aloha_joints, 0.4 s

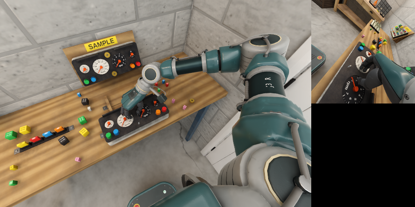R joints 86 53 -109 107 112 -41 -56, 448 -82 61, 2 2 -100, -5 100 2, 24, tips 15 28 124, 24 67 125, 7 66 125, -10 42 56, -22 42 51. Torso joints 739. Base. Camera 118 -35 599, 52 -24 -82, -43 -90 0
[1.504, 0.927, -1.900, 1.876, 1.962, -0.723, -0.969, 0.25, 0.015, 0.028, 0.124, 0.024, 0.067, 0.125, 0.007, 0.066, 0.125, -0.010, 0.042, 0.056, -0.022, 0.042, 0.051, 0.739, 0.000, 0.000, 0.000]

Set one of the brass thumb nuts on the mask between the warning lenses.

[1.541, 0.944, -1.876, 1.904, 1.970, -0.763, -0.936, 0.26, 0.015, 0.026, 0.125, 0.024, 0.067, 0.126, 0.007, 0.066, 0.125, -0.010, 0.041, 0.062, -0.022, 0.040, 0.056, 0.739, 0.000, 0.000, 0.000]
